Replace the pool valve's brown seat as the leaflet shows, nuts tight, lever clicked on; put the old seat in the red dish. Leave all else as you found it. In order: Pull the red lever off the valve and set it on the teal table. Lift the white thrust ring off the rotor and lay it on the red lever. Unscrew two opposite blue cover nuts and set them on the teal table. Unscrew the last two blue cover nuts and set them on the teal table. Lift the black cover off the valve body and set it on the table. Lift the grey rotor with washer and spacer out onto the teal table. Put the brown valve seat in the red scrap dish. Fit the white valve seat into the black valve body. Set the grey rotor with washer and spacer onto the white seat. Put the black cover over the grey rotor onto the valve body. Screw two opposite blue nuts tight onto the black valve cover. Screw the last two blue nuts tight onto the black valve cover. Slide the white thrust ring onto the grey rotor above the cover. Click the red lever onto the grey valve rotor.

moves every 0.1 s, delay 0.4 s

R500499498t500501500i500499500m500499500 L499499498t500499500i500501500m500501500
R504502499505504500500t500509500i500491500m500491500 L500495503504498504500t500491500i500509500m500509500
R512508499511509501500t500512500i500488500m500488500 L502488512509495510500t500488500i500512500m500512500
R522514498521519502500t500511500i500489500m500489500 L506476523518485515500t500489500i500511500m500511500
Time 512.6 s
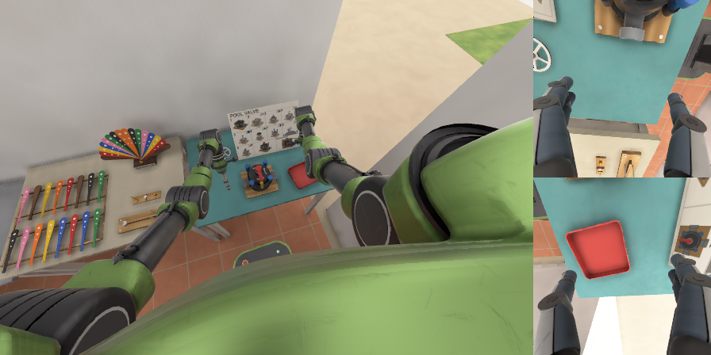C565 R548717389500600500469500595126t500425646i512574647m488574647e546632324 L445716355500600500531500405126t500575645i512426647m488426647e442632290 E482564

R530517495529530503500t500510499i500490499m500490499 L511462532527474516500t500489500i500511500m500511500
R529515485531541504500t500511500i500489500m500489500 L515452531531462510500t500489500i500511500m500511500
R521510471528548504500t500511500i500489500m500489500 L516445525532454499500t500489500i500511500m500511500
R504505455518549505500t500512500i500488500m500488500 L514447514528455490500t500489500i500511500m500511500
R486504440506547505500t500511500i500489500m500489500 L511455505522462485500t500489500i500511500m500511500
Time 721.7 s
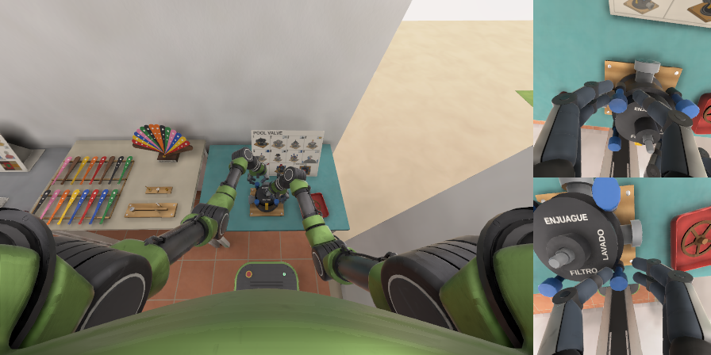C560 R514725345505600499600495501026t500479645i512522647m488522646e549655263 L487725371496600500600504501029t500524646i512479646m488476647e454644290 E500560

hold
hold
Lm500499500
R499499497
R499499497
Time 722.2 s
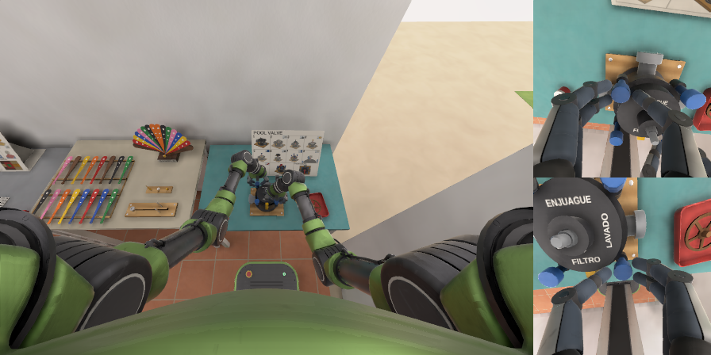C560 R513725343505600499600495501029t500476646i512522647m488522646e550655261 L487725369496600500600504501028t500524646i512478647m488479647e454646287 E500560

hold
hold
L500499499
R500499499
hold
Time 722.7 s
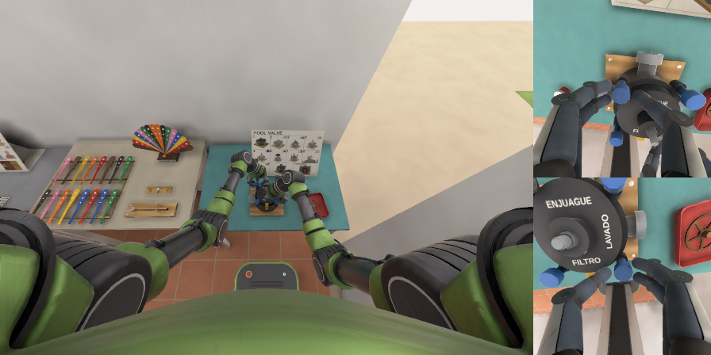C560 R513725343505600499600495501029t500476646i512522647m488522646e550655261 L487725369496600500600504501029t500524646i512478647m488478647e454646287 E500560

hold
R493499498 L492499499
R487499498 L486499498
R488499492 L484500492
R494499486 L489500486
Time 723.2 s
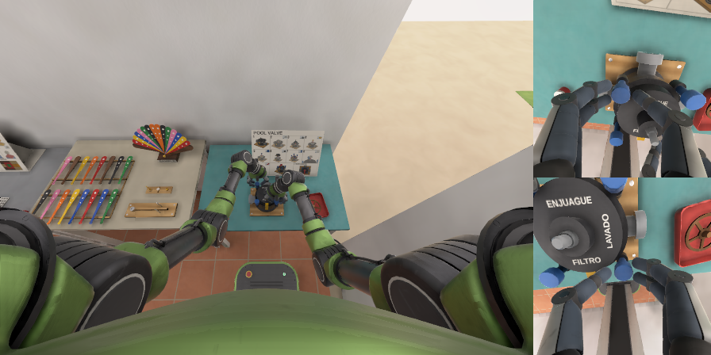C560 R512725342505600499600495501029t500476646i512522647m488522646e550655260 L487725368496600500600504501029t500524646i512478647m488478647e454646286 E500560

R504500484 L498500484t500496499
R512500486i500494499m500496500 L508500486t500493499
R518500491i500492498m500498500 L516499493t500492498
R521499499i500493498m500499500 L521499499
R516500508i500498500 L519500508t500500499
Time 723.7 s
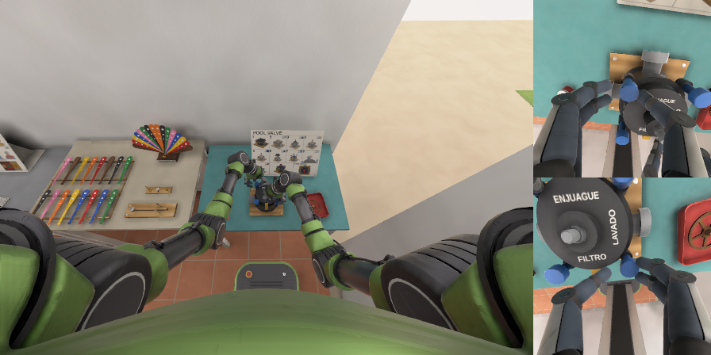C560 R509724341505600500600495501033t500476646i512528648m488524647e549655259 L483725366496600500600504501034t500529647i512478647m488478647e451647284 E500560

R509500515i500501501 L513500515t500502501
R504500521 L507500521t500502501
R503500524 L501500522i500508499
R497501521t500507499i500501500 L493500519i500510498
R490501513t500509498 L487499514i500508498
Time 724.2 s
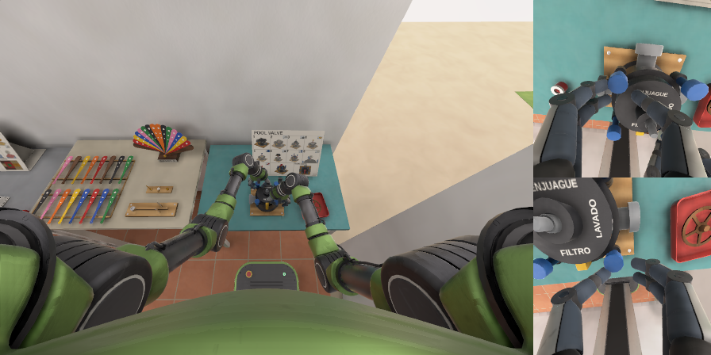C560 R516725340504600499600496501030t500475646i512521646m488522647e552656257 L489725366495600500600505501030t500522645i512472648m488478647e454648284 E500560

R483500505t500509498 L481499506i500502499m500507499
R479499498t500504499 L479498498i500499500m500506499
R481498489t500499500 L484498489m500502500
R487499482 L491498482
R493499477 L496499478m500499500
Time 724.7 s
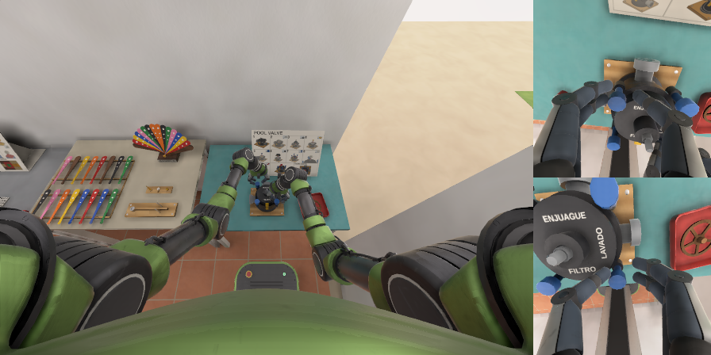C560 R515725346505600499600495501028t500477645i512522647m488522647e550655263 L488725372496600499600504501029t500523646i512480646m488475647e455644291 E500560

R499500476m500492499 L498500474
R507499480m500490498 L503501477t500493498i500499500
R513500484i500496499m500491498 L509501484t500491498
R518500491i500493498m500497499 L516500493t500491498
R521500499i500494498m500501500 L521500500t500495499
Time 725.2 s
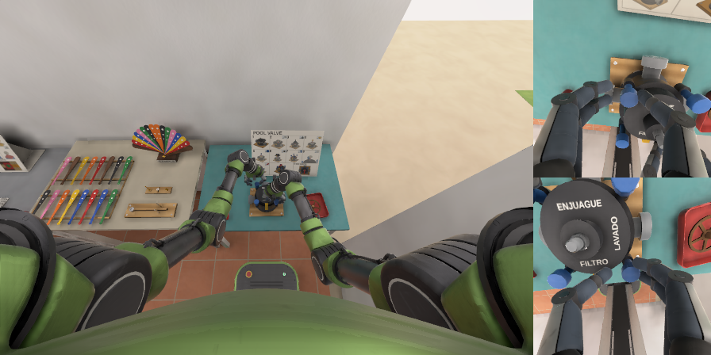C560 R509725342505600500600495501033t500477645i512524647m488529648e549655261 L483725368496600500600504501035t500530647i512478646m488478647e452646286 E500560

R516500508i500498499 L519500509t500501500
R509500515 L513500516
R504500520i500501500 L507499521i500503500
R503500524t500503500i500501501 L501500522i500508499
R497500521t500506499 L493499518i500509499
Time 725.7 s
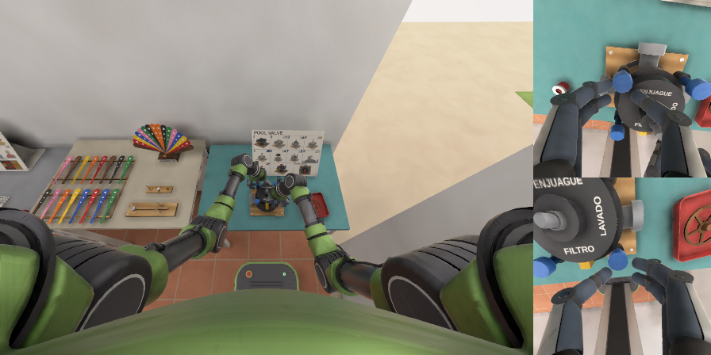C560 R515725339505600500600495501027t500477645i512521646m488521646e552656257 L489725365496600500600504501026t500521645i512477646m488478647e454648283 E500560

R491501514t500508499 L487499514i500508498
R483500505t500508499 L482499506i500502500m500506499
R479499498 L479499498i500499500m500506498
R481498489t500499500 L484498489m500502499
R487499482t500498500 L491498482
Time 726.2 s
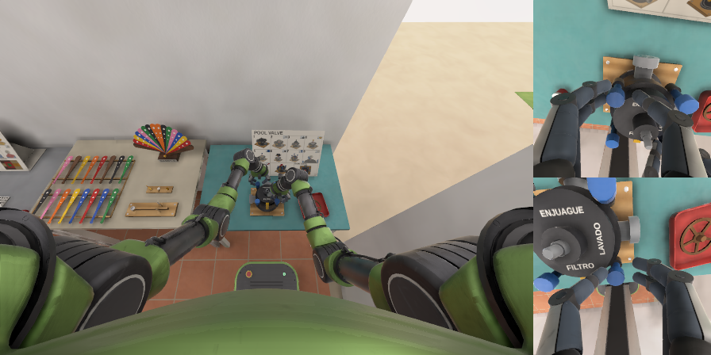C560 R516725346505600499600495501032t500473646i512523647m488522646e551655263 L489725372496600500600504501031t500523645i512478647m488473648e456644291 E500560

R493500477 L496499478m500499500
R499500476m500492499 L498500474m500499501
R507499480m500490498 L503501477t500493499
R513500484i500496499m500491498 L509501484t500491499
R518500491i500493498m500497499 L516500493t500491499
